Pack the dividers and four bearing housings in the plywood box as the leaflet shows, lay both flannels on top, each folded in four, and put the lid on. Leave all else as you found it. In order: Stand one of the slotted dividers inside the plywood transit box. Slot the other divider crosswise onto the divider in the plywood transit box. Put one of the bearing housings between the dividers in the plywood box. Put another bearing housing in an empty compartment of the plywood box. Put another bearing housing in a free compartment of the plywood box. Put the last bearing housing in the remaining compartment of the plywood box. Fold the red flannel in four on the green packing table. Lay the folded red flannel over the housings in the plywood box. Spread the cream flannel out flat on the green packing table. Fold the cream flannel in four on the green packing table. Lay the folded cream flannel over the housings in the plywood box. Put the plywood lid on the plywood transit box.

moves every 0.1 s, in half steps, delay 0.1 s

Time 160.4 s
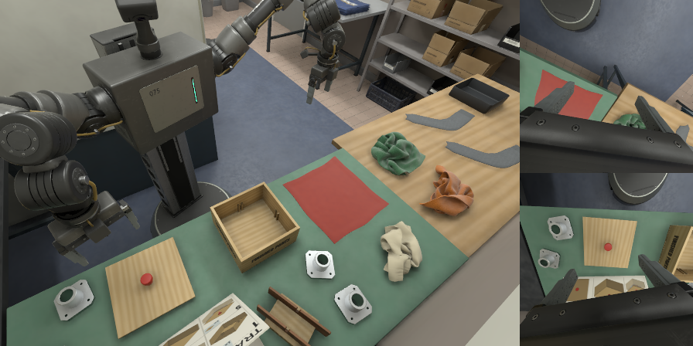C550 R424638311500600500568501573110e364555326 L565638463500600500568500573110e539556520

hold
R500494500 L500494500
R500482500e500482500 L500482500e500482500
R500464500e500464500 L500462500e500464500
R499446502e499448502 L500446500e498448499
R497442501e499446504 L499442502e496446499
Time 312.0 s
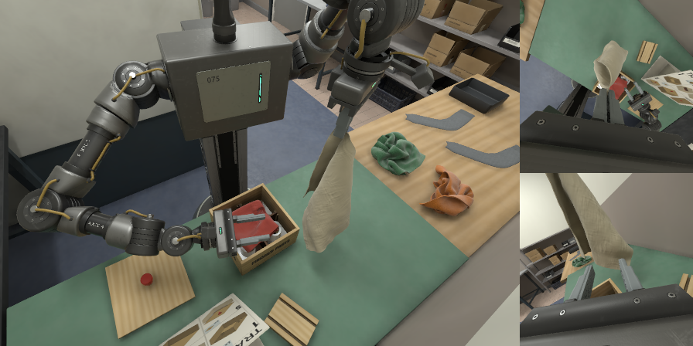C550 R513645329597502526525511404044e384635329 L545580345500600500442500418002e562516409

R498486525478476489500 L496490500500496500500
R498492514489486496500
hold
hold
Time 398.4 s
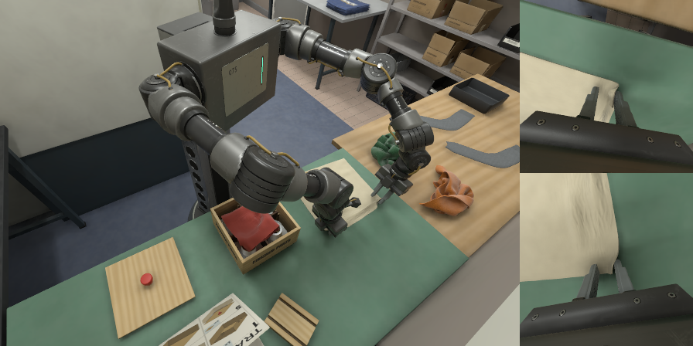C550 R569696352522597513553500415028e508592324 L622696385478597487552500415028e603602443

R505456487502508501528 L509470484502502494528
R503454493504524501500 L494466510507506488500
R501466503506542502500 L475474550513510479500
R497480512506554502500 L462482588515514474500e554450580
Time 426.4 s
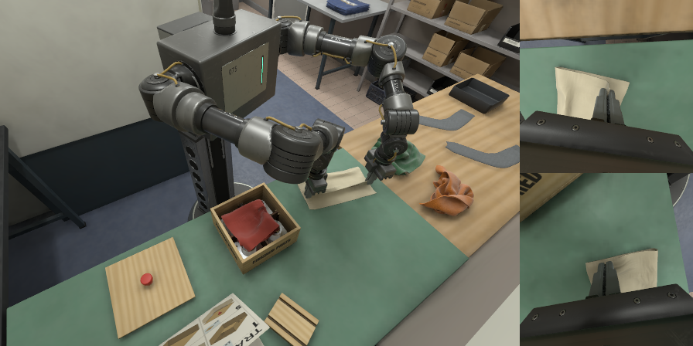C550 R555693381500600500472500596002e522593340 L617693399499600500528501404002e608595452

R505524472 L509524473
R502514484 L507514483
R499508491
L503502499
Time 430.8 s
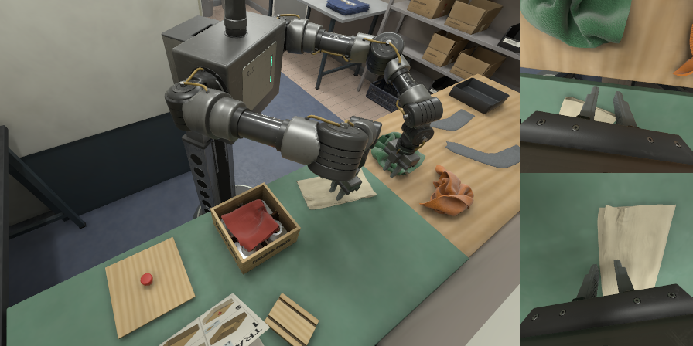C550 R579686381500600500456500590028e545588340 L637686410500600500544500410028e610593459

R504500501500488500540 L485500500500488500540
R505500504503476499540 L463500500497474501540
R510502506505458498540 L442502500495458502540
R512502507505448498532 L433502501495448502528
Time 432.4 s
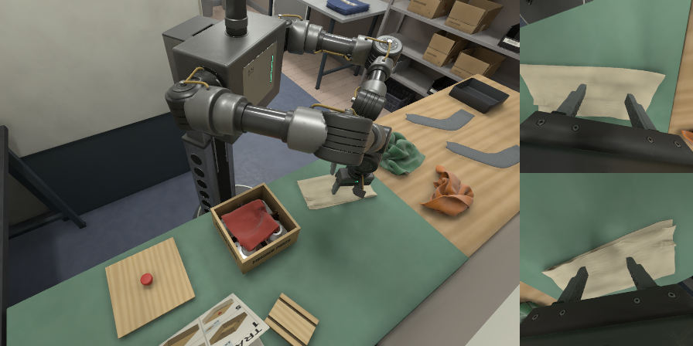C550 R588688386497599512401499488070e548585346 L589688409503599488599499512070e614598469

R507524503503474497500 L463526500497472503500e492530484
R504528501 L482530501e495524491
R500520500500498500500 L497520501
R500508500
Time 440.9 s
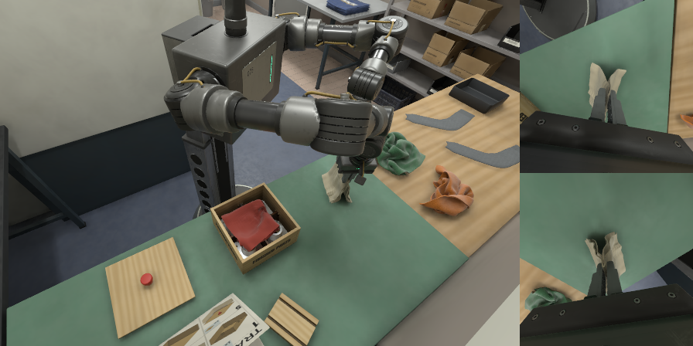C550 R585669387501599514400501502005e543572341 L586670411500599486600500498006e613582472

R483380478499538502500e451426476 L515382474500536500500e473404504
R483398450500540500500e444440462 L517396442500540500500e460408475
R484420422500540500500e440456452 L517418414500540500500e452428444
R487452404502536501500e444476447 L516450396500536500500e451462420
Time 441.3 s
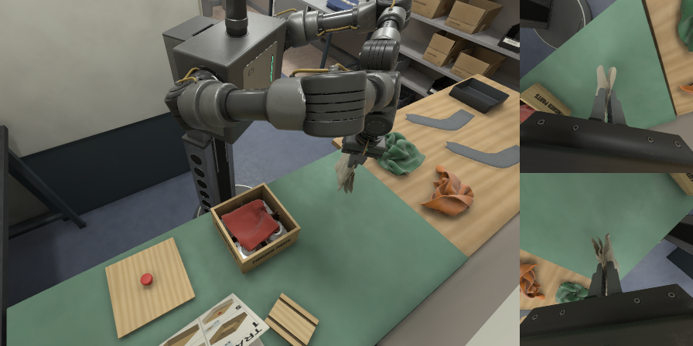C550 R583647383504599513403501525005e534558337 L589647407496599486597500475006e609564473

R493476406502530501500 L513478399500528500500
R496492429499520502500 L512494423500520500500
R499496454497514501500 L509498450500512500500
R499500480 L505498478
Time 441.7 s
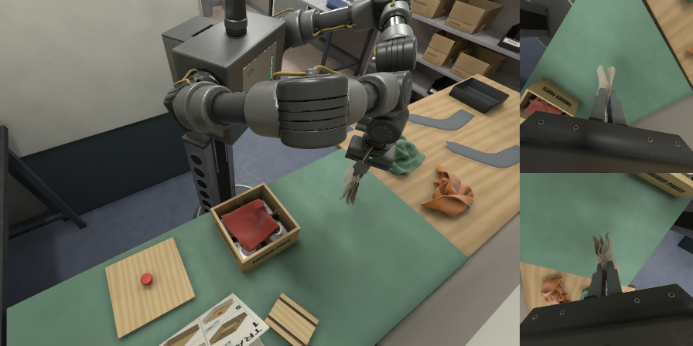C550 R581640366506599514410500544005e524555327 L591640388493599488590501456006e600559458

R499500493 L502500494499502497500
L500502500
hold
hold
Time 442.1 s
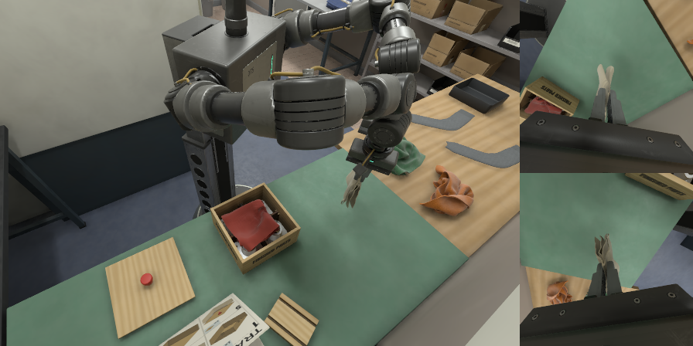C550 R580640364506599512411500546005e523555326 L592640386493599488589500453006e599559455

hold
hold
hold
hold
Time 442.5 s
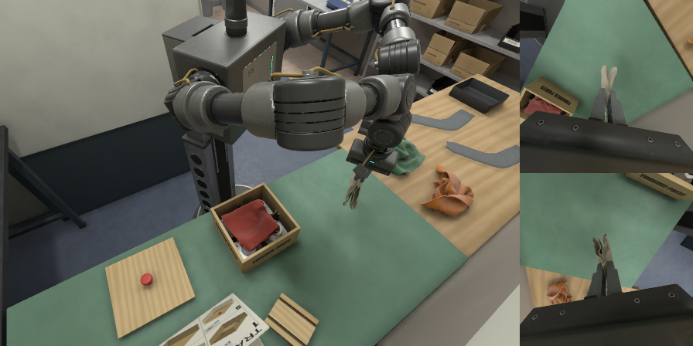C550 R580640364506599512411500546005e523555326 L592640385494599488589500454006e599559455

R500500500
hold
hold
L501500503
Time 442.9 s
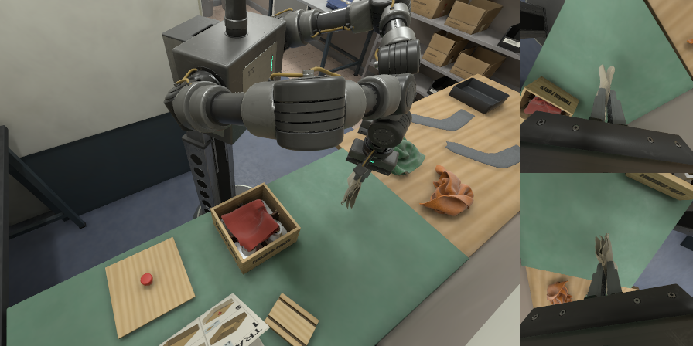C550 R580640364506599512411500546005e523555326 L592640385494599488589500454006e599559455

hold
hold
hold
hold
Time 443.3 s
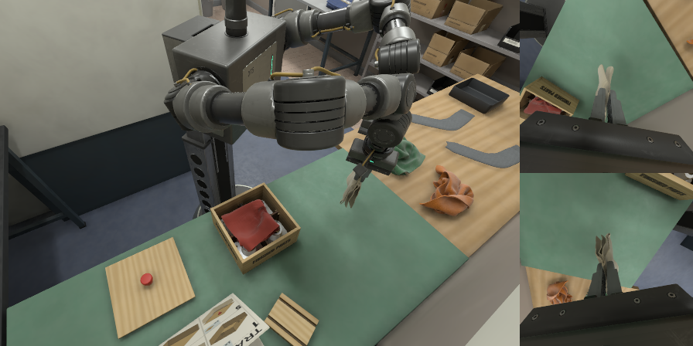C550 R580640364506599512411500546005e523555326 L592640386494599488589500454006e599559455

hold
hold
hold
B497500495
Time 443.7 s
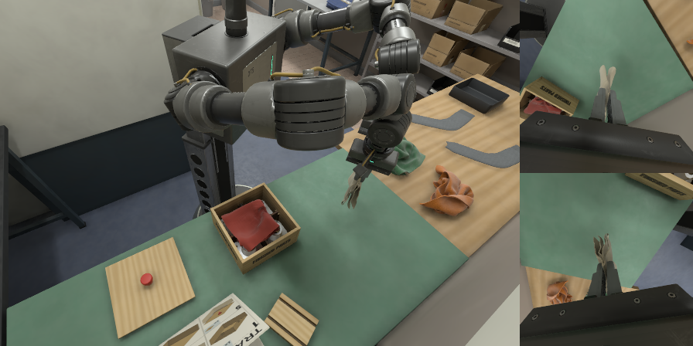C550 R580640364506599512411500546005e523555326 L592640386494599488589500454006e599559455

B489500484
L497500501 B479501467
R492496499 L491496501 B469501450
R486494498501502498500 B461503435
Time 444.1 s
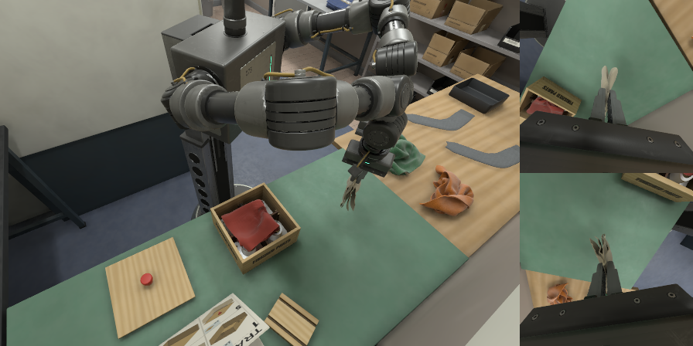C550 R575641363506599512413499549005e516555327 L588641384493599488587501451006e595559453

R488496497 L490496498 B454503426
B450504419
R497500501 L499500502 B448505419
L500498504 B449505419
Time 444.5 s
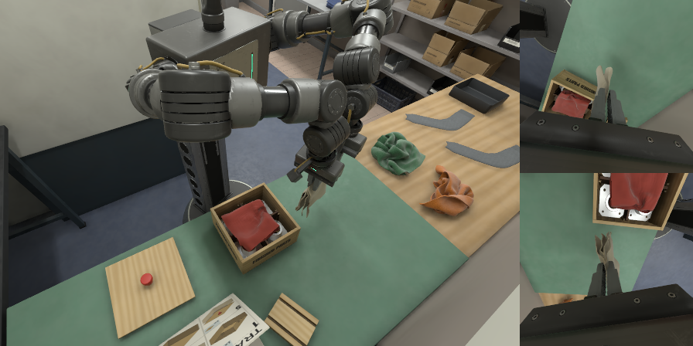C550 R535640354510599511426500567005e464555334 L552641373491599490574500433006e573559437

B451504426
B456504434
R504500501 B463503444
B471502457
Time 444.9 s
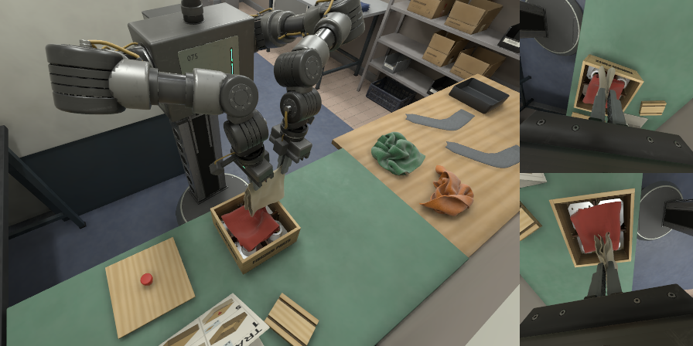C550 R501640355512599509439500579005e434555345 L521640370489599492561500420006e557559430

R507502499 L509502499 B481502474
R509502499 B491501488
L511502500
hold
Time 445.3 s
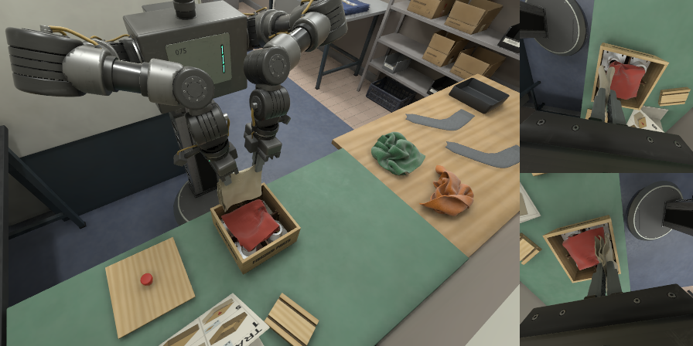C550 R485640359512599507447500585005e417555354 L506640372489599492553500415006e548559428

hold
L497500501
hold
R497498501
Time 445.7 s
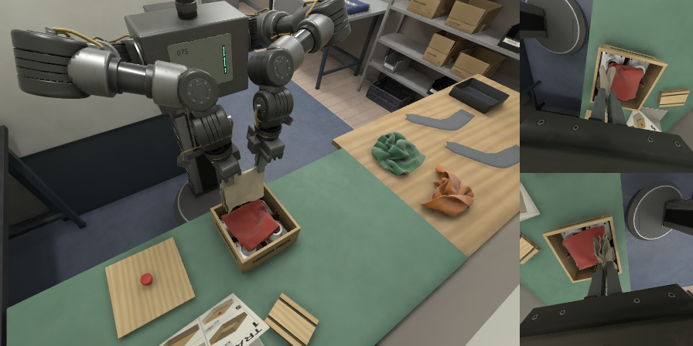C550 R486640358512599508447500585005e418555354 L507641371488599493553500415006e548559428

hold
hold
B500500500
hold
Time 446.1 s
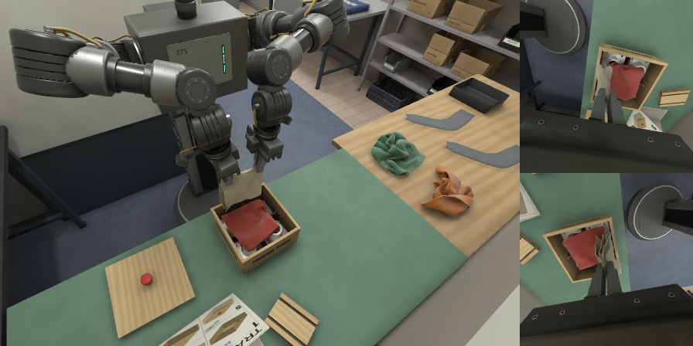C550 R486640358512599508447500585005e418555354 L507641371488599493553500415006e548559428

hold
hold
hold
hold
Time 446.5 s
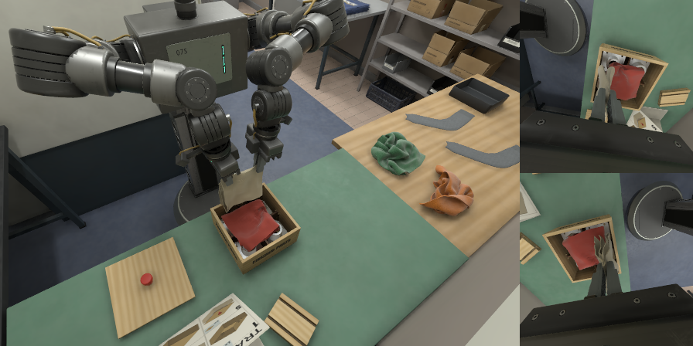C550 R486640358512599508447500585005e417555354 L507641371488599493553500415006e548559428

hold
hold
hold
hold
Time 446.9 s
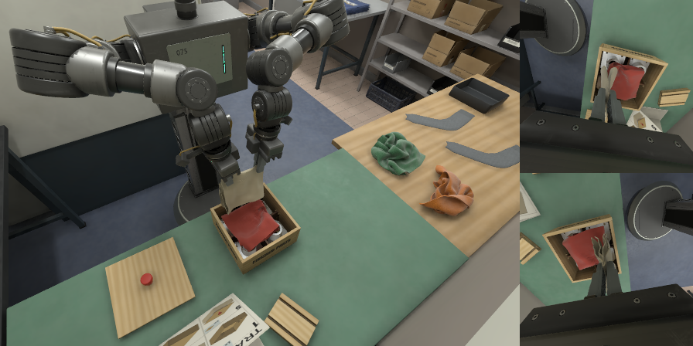C550 R486640358512599508447500585005e418555354 L507641371488599493553500415006e548559428

hold
hold
hold
hold
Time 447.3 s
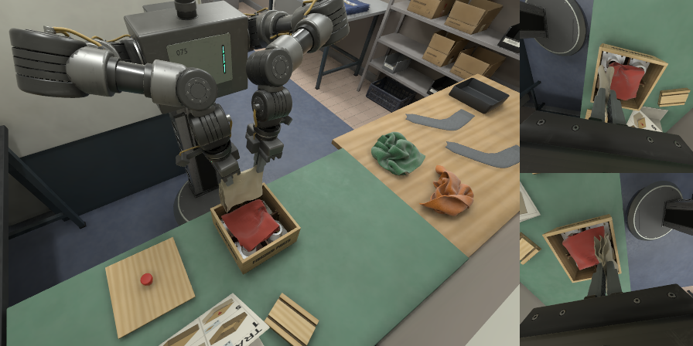C550 R486640358512599508447500585005e418555354 L507641371488599493553500415006e548559428

hold
hold
hold
hold
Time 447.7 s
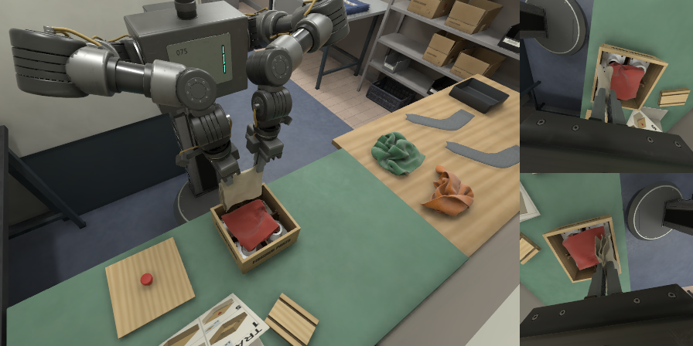C550 R486640358512599508447500585005e418555354 L507641371488599493553500415006e548559428

hold
hold
hold
hold
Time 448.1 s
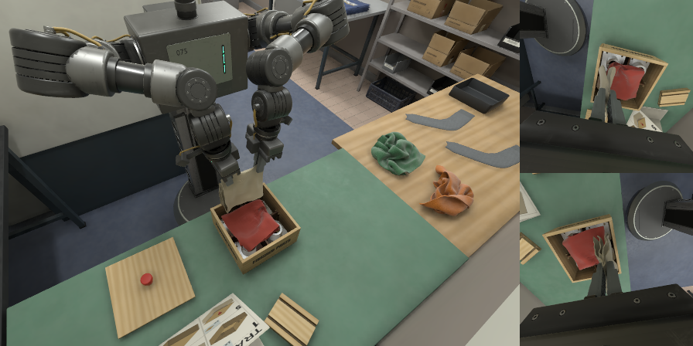C550 R486640358512599508447500585005e418555354 L507641371488599493553500415006e548559428

hold
hold
hold
hold
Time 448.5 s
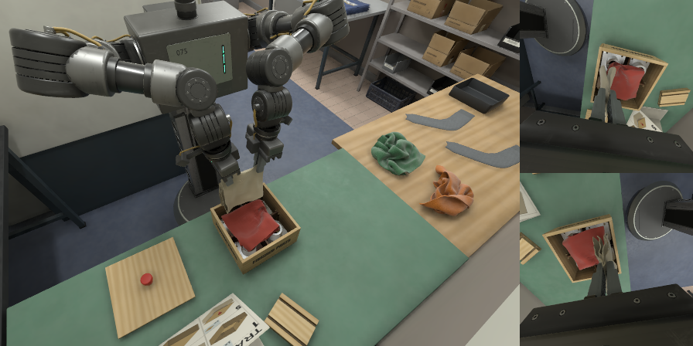C550 R486640358512599508447500585005e418555354 L507641371488599493553500415006e548559428

hold
hold
hold
hold
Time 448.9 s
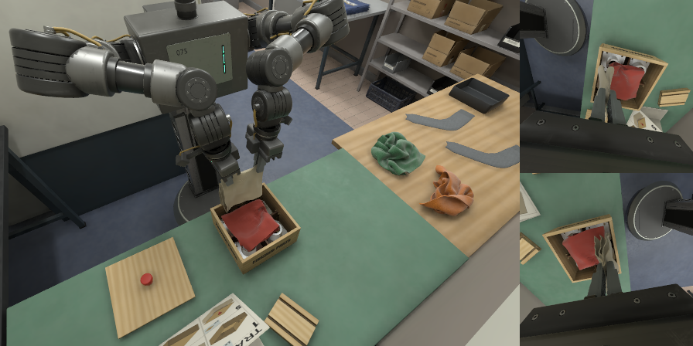C550 R486640358512599508447500585005e418555354 L507641371488599493553500415006e548559428

hold
hold
hold
hold
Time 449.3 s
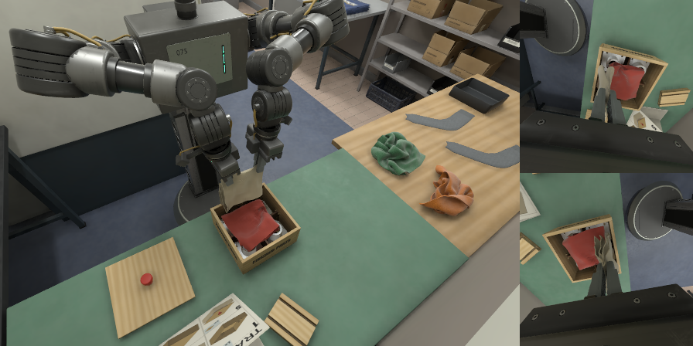C550 R486640358512599508447500585005e418555354 L507641371488599493553500415006e548559428

hold
hold
hold
hold
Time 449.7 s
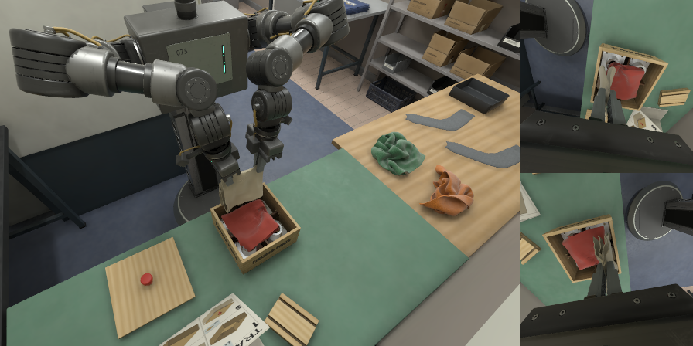C550 R486640358512599508447500585005e418555354 L507641371488599493553500415006e548559428

hold
R505504487500500500500 L505502487
R510510474500498500500 L510510476500498500500
R510530474 L508530475
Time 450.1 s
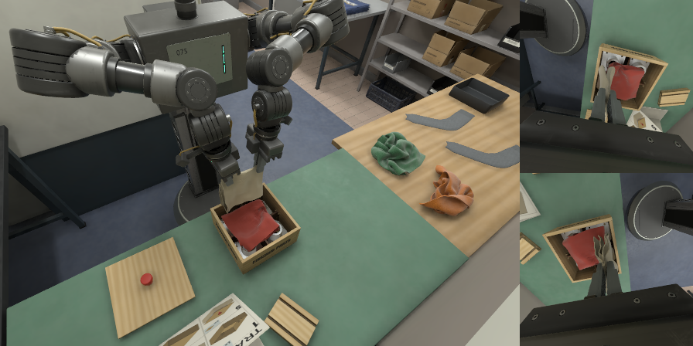C550 R486640358512599508447500585005e418555354 L507641371488599493553500415006e548559428

R506550481 L505552483
R509570484 L509570484
R514580476 L516580476
R527586459502500501500 L527586459502500501500
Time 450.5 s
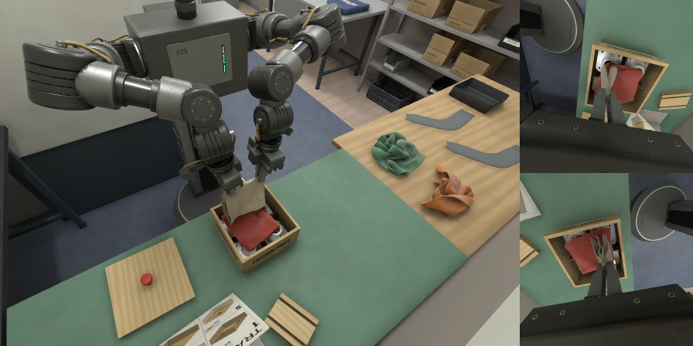C550 R488648354512599508446500584005e420561352 L509649367488599493554500416006e547565425

R538588442504500501500 L537588441503500503500
R546586430505502504500e572564508 L544586429505500504500
R546582430505502504500e578562516 L546582428505500504500
R540568438505500504500 L540570438506500502500
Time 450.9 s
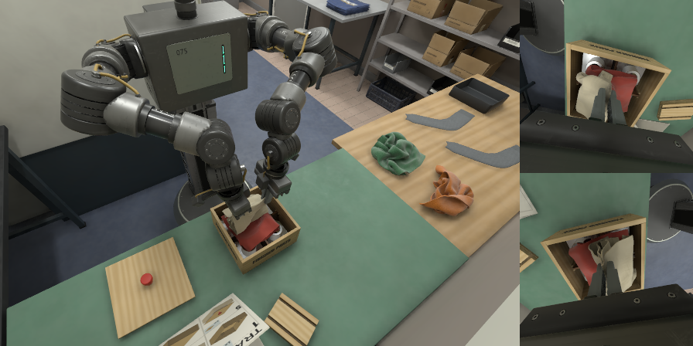C550 R495666342510599511446496584005e434576352 L516667356486599496554504416006e538582416

R533554451506500502500 L533556451506498502500
R524538462 L522538461506498502500e418564473
R518528473503502503500 L514526471503500503500e438556483
L509512484e467534491
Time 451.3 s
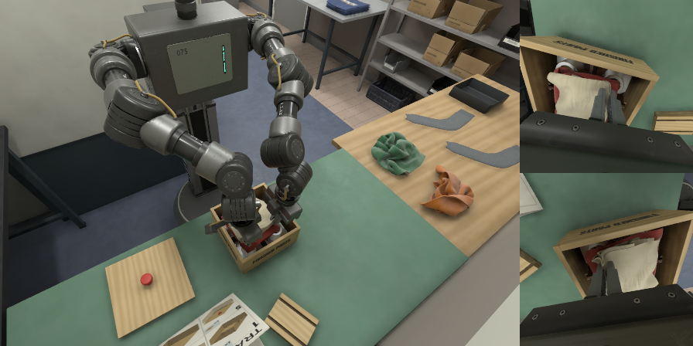C550 R501676334508599514446493584005e443584356 L521677347484599499555508417006e526592412

R506504496
R502500501500500500500
hold
L498500499
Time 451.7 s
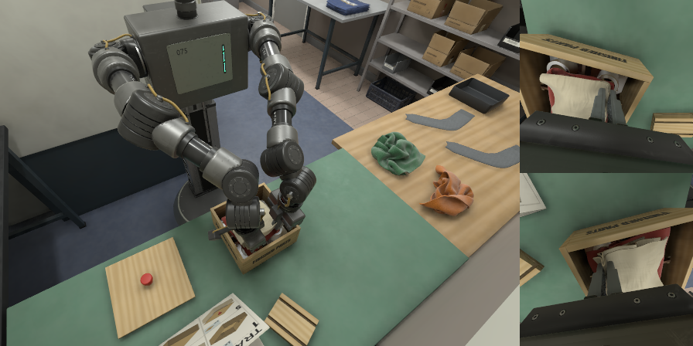C550 R502677332507599515446491584005e447586358 L522678345483599500554509416006e522597411

hold
R500500500500500500519 L500500500500500500518
hold
hold
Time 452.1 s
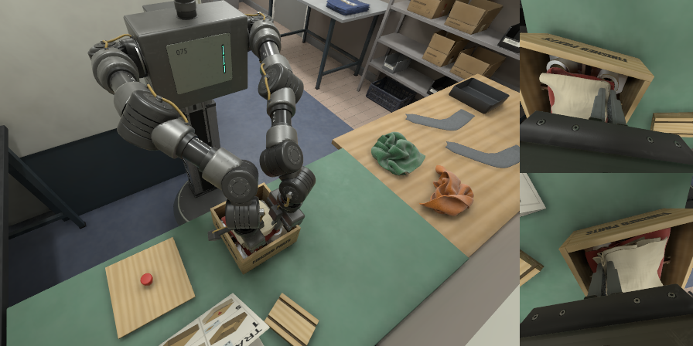C550 R502678332507599515446491584005e447586358 L522678345483599500554509416006e522597411

hold
hold
hold
hold
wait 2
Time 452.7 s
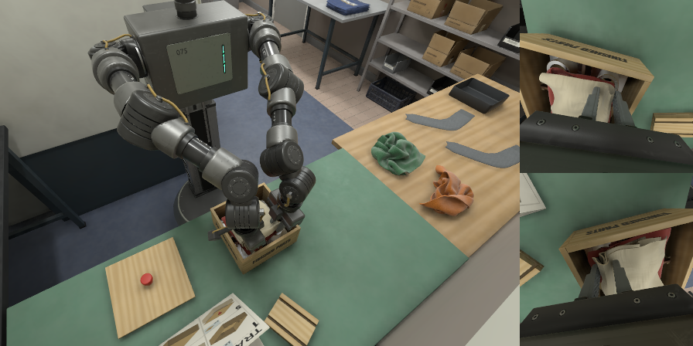C550 R502678332507599515446491584024e447586358 L522678345483599500554509416024e522597411

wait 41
R505492493497500497500 L505492493497500497500
R511478483491500494500 L511478483491500494500
R513456477490500494500 L513456477488500493500
R512432481490500494500 L512432481490500494500
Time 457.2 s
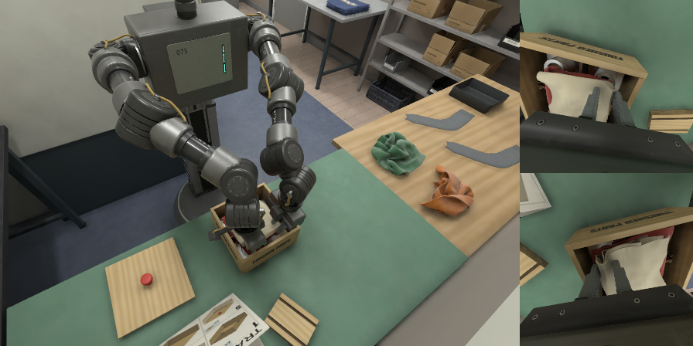C550 R503674330510599511446496584024e447584358 L524675343486599496554504416024e522594411

R507426488 L509426489
R504438495 L504438495497500497500
R501462498498500499500 L501462498
L501482498
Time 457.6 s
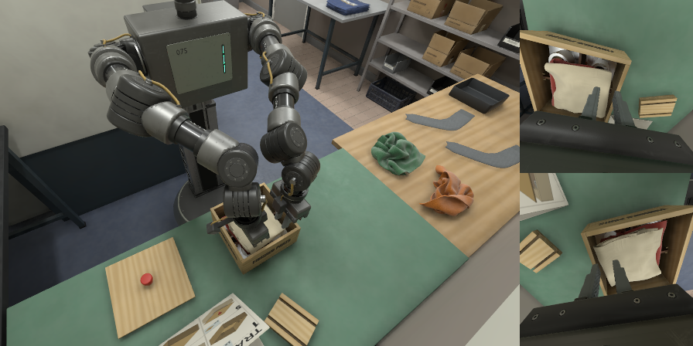C550 R504663328512599508446500584024e445577358 L525663341489599493554500416024e523586412

R501496498
hold
hold
hold
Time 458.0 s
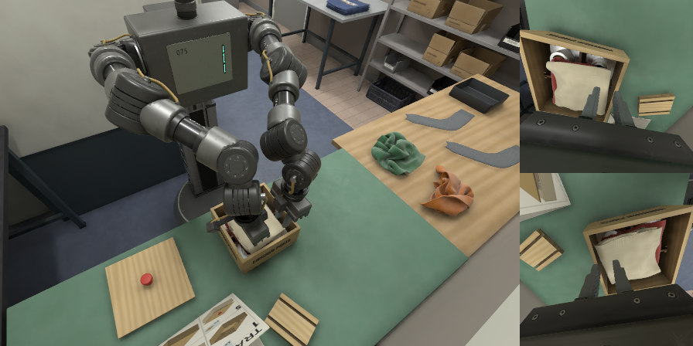C550 R504662328512599508446500584024e445576358 L525663341488599493554500416024e522586412

hold
R483504495500492500532 L510502517500506500500
R463510489497482501500 L521506539501514498500
R432518481497466501500e445496471 L539506568501528496500
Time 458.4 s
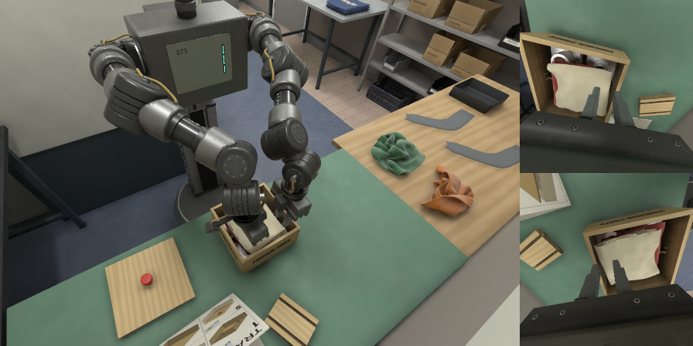C550 R501663327511599508442500581037e443576357 L527663344489599493551500414024e528584413

R412522477495454502500e431504463 L548508590500538494500
R396526473495446502500e421506461 L557506605501540492500
R395526473493444501500e420508463 L556508611501540492500
R394528470495446502500e416510468 L558510614503540493500
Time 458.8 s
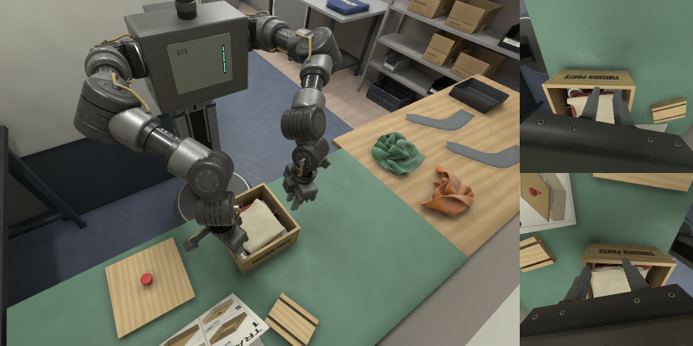C550 R484668322508599507419502559056e429576350 L536665361492600496529498404024e551575424

R390528468495450502500e415514470 L559512615503542493500
R388530468495450502500e414518474 L558512612503542493500
R387530470495450502500e414518478 L558510608503542493500e566470566
R387530470495448502500e413522480 L554510602503538493500e556472564
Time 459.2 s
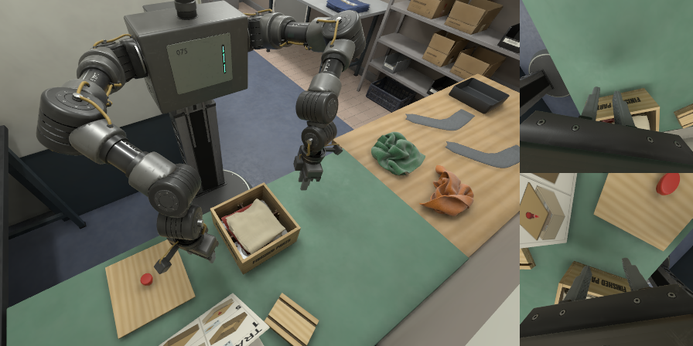C550 R466672317505600506406503533056e417578346 L546667380496600498506498400024e564571434

R389528470495448502500e417518486 L545508585502534494500e549488554
R390528468493446501500e418522490 L534506565504524495500e545506544
R392530467493444501500e421518494 L524504542503516497500
R404528470493450501500e428520497 L511502522503508499500
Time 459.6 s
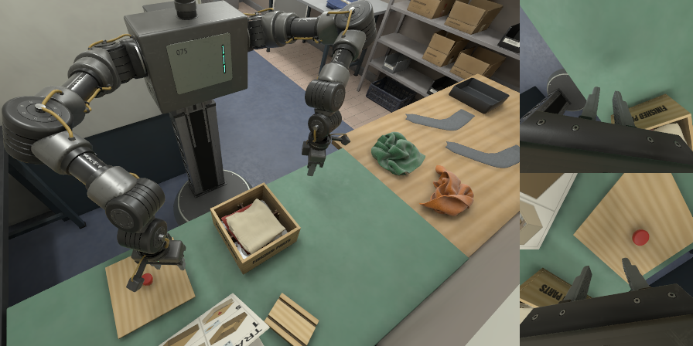C550 R443678311502600503400502495056e397583343 L554668396499600500485500401024e576569446

R415524474495456502500e440516499 L505502509
R438516483497468503500e454512501
R459508490497478501500 L500500500
R481504494
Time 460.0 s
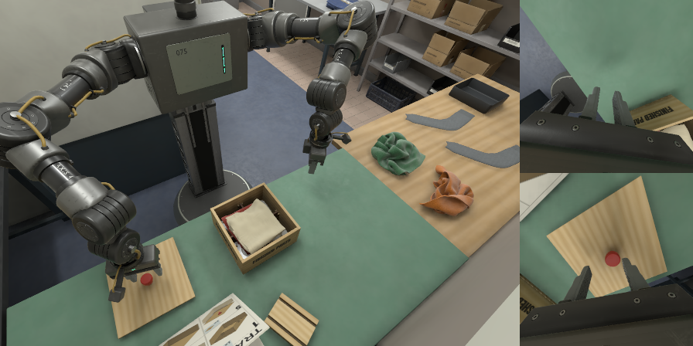C550 R430682307500600501404500472056e388586343 L555668397500600501483500401024e576569447

hold
hold
hold
hold
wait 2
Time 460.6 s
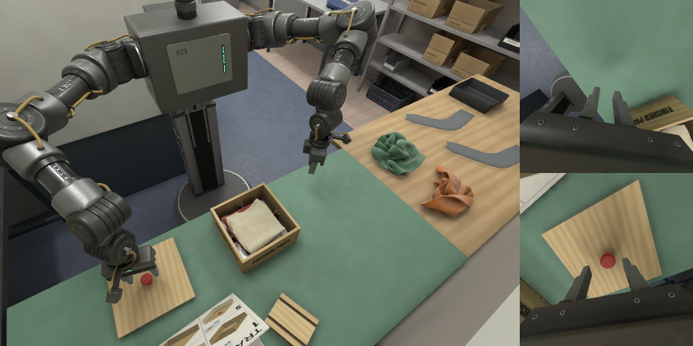C550 R429682307500600500404500471056e387586343 L555668397500600501483501401024e576569447

L500498500
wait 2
R499512502
R499526502
R497544503
R497550503
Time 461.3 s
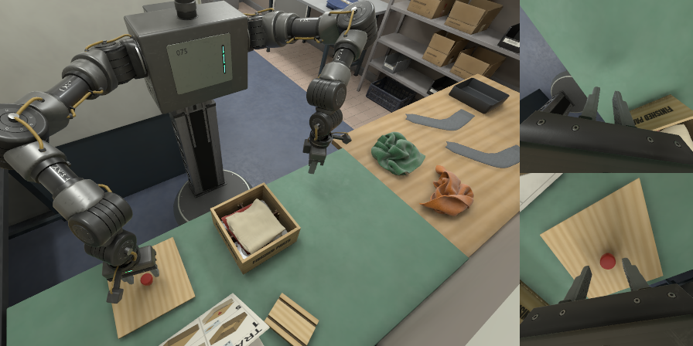C550 R429684307500600500404500471056e387587343 L555668397500600501483500401024e576569447

R497544503
R497530503
R499516502
hold
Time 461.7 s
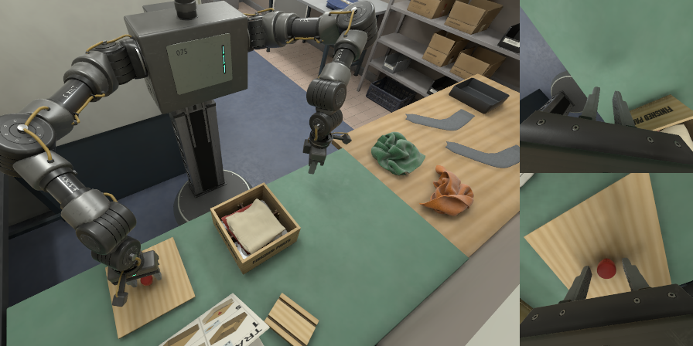C550 R428692307500600500404500471056e388592342 L555668396500600501483501401024e576569447

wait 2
R500498500500500500460
R500498500500500500460
R500500500500500500460
hold
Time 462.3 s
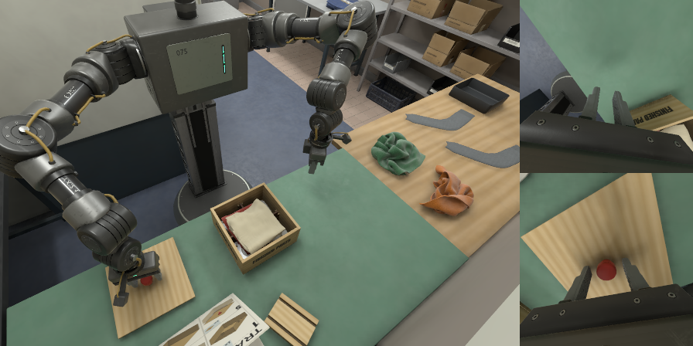C550 R428693307500600500404500471048e388593342 L555668397500600501483500401024e576569447

R500500500500500500460
hold
R500496500
R501478503
R507456505
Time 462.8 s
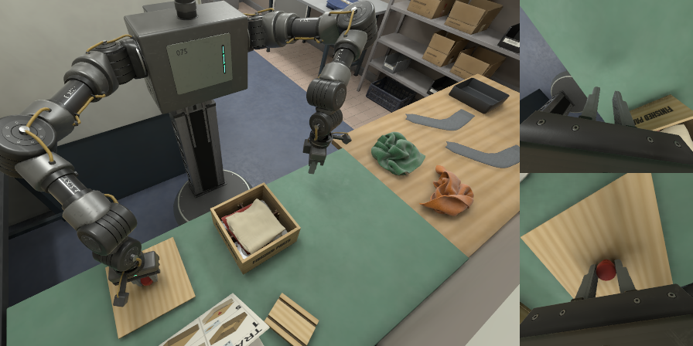C550 R428693307500600500404500471031e388592342 L555668396500600501483501401024e576569447

R535436521
R565428537500498500500
R590422549500496500500
R594420551
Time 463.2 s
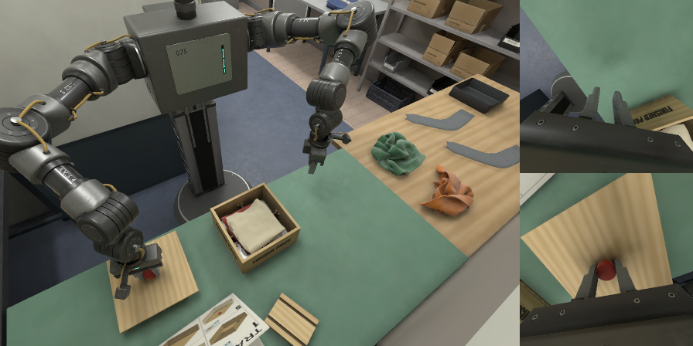C550 R433684310501600500404501471031e389587342 L555668396500600501483501401024e576569447

R595422553500496500500
R595426553
R600436558500496500500
R607446561e589454519
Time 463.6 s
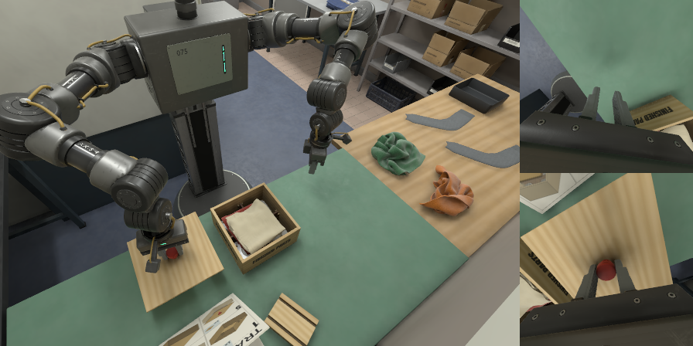C550 R451670320500600500405500468031e399579343 L555668396500600501483501401024e576569447

R611460562502496501500e596458524
R611468562e599466527
R602478558500496500500
R587484550
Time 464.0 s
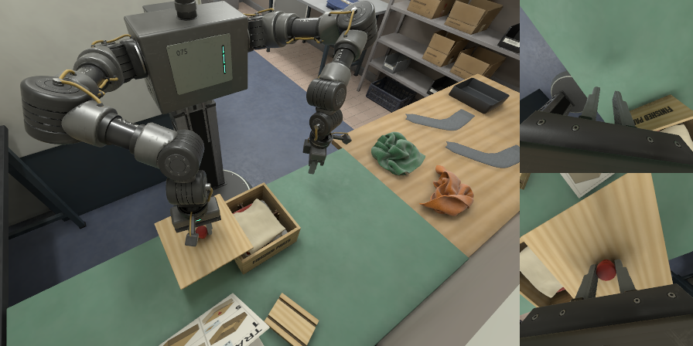C550 R474661332500600501406500467031e420571349 L555668397500600501483501401024e576569447

R567488538
R546492525
R523494513
hold
